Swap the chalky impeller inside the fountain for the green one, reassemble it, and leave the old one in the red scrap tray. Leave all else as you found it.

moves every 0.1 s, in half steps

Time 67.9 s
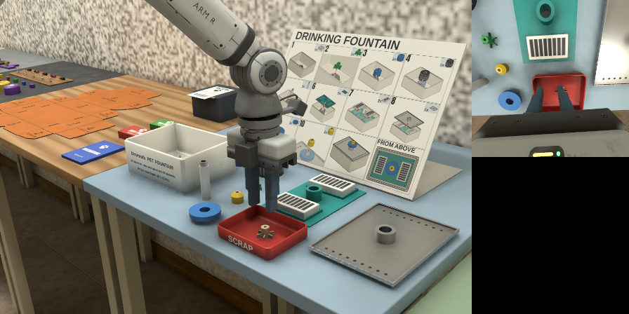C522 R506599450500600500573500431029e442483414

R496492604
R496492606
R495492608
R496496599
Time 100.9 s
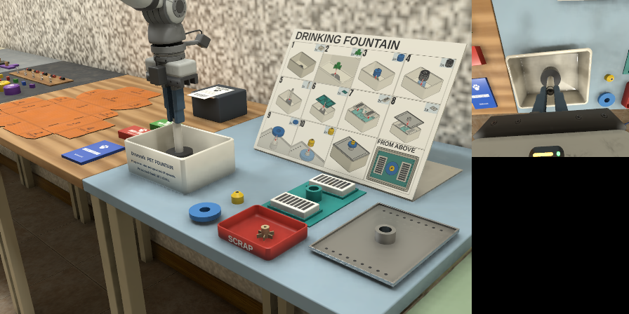C522 R464580514501600501572500431014e419486441

R500522500
R500508500
R498500499
R500494500
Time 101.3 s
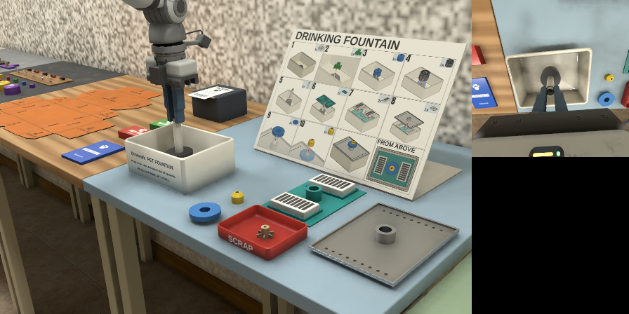C522 R464580514500600501572500431014e419485441

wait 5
R500498500
hold
hold
hold
R500500500
hold
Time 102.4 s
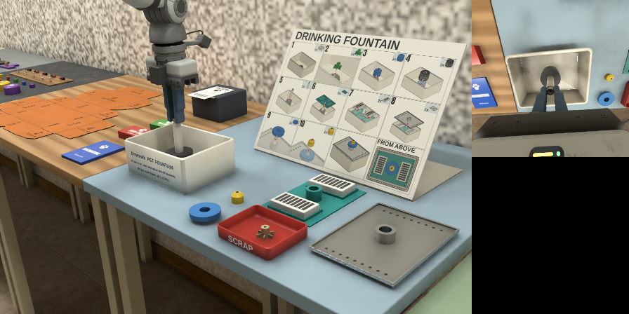C522 R464580514500600500572500431014e419485441

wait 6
R500500500500500500516
hold
hold
hold
hold
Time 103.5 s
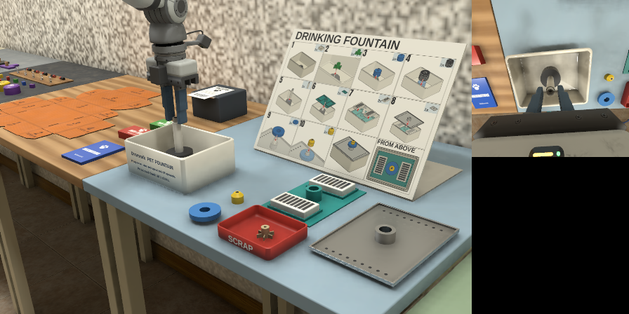C522 R464580514500600500572500431029e419485441

hold
R500498500
R500484500500502500500
R501468498500504500510
R510466492500508500500
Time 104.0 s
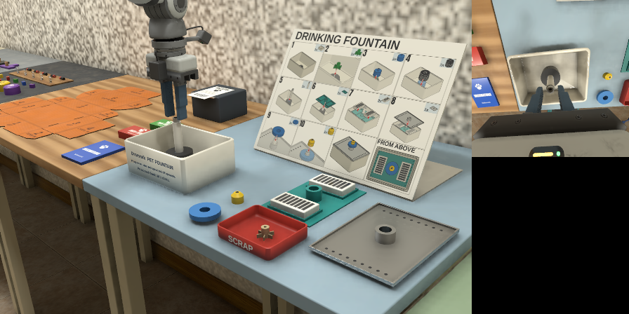C522 R464578514500600500572500430030e419484440

R522476486500514500500
R533488480500520500500
R540498474498524499500
R538502475498530499500
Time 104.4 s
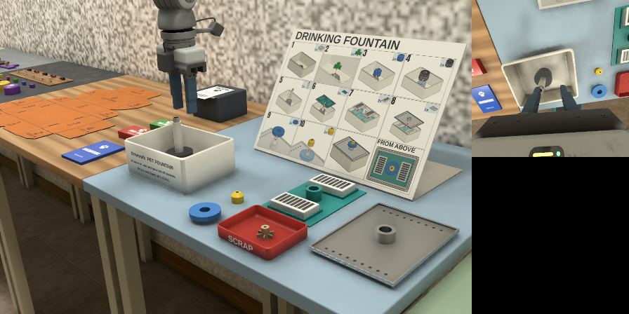C522 R471573509500600500561500421040e421484437

R532506479500534500500
R537510477500536500500
R546514472500536500500
R554516468500534500500
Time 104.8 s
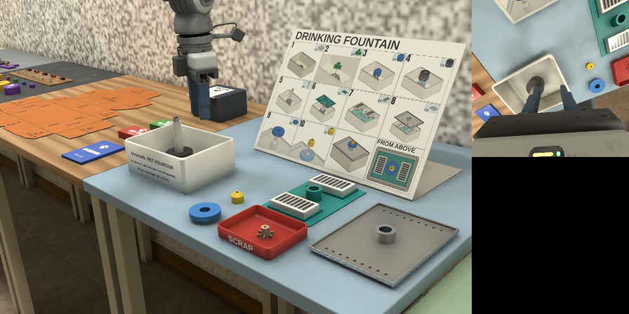C522 R478575505500600500541500409040e426485436

R556518464500534500500
R557518462500536500500
R559520463500536500500
R558520465501534498500
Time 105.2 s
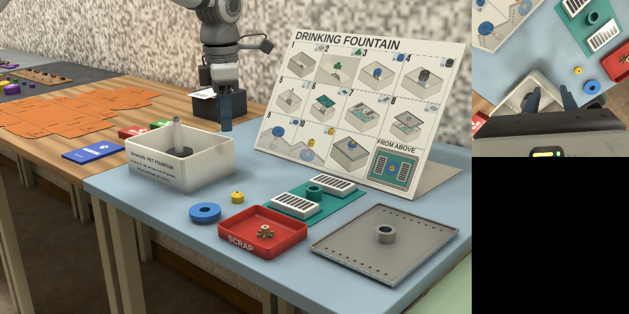C522 R492579496499600500512500401040e433488433

R558518465499534497500
R559518463498536499500
R559518463500536500500
R559520463500534500500
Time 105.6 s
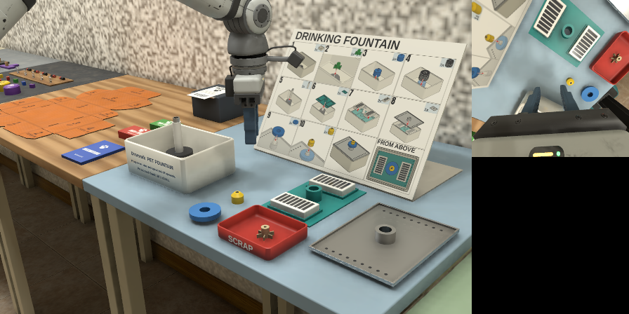C522 R505584488500600500485500401040e440492431

R559518463500534500500
R558518465500536500500
R553518467500536500500
R544516472499534497500
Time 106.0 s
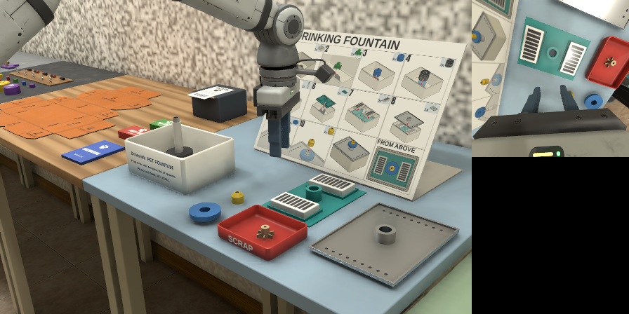C522 R516587481500600500462500408040e448497429

R537514477499534497500
R531516479500534500500
R534518478500532500500
R537530477500526500500
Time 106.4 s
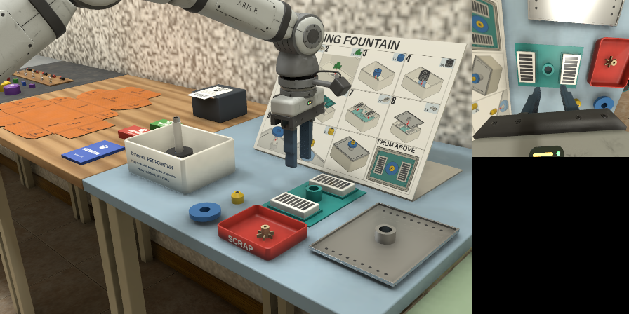C522 R525592475500600500437500422040e452502427

R537538477500520500500
R525536485500514500500
R510524493501508498500
R501510498
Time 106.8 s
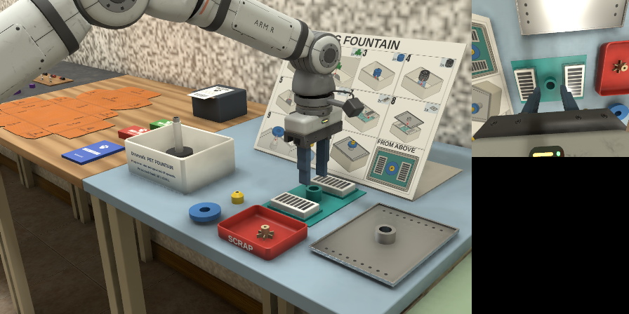C522 R530599472500600500429500430040e457507426

hold
R500500500
hold
R500502500
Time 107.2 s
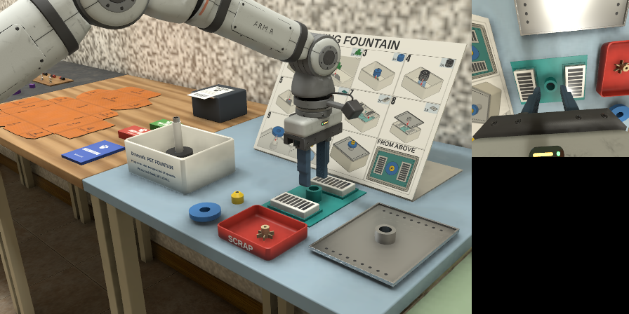C522 R530599472500600500429500430040e457507426

R500514500
R502528501
R502534501
R500528500
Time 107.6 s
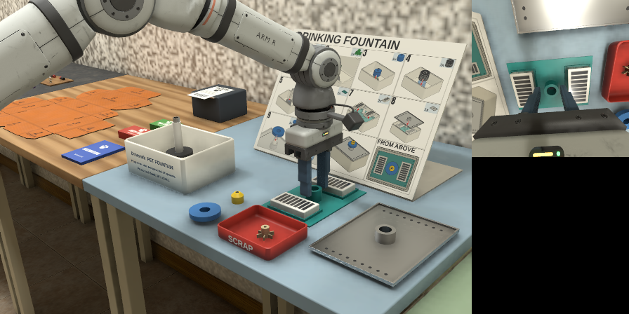C522 R531604472500600500429500430040e458510427

R498514499
R498504499
hold
R500500500500500500460
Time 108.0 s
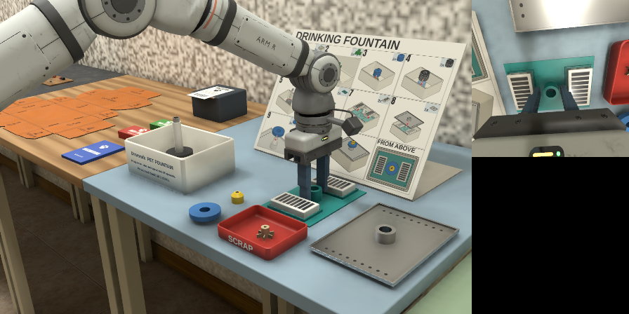C522 R531606472500600500429500430040e458511427

hold
hold
hold
hold
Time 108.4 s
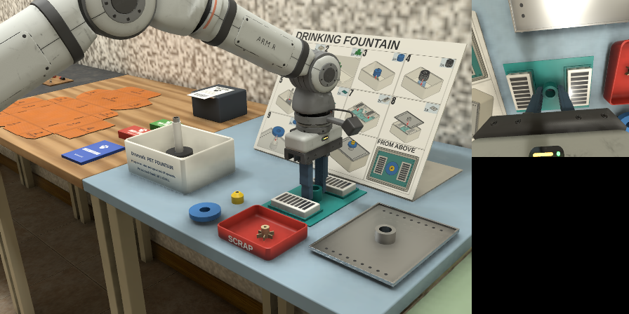C522 R531606472500600500429500430029e458511427

hold
R500496500
R500484500500498500500
R500466500500494500500
R491444505500484500500
